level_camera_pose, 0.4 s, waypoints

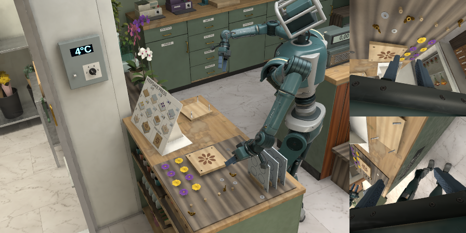R 216 963 2029, -18 82 -55, 30 57 76, 110. L 158 1012 1180, -60 75 29, -71 -32 -63, 35. Base. Camera 2034, -5 54 84, 100 9 0
R554741757482582445530557576110 L540753545440575529429468437035 B500500500

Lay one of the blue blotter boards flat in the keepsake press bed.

L577743538475582552409499458035
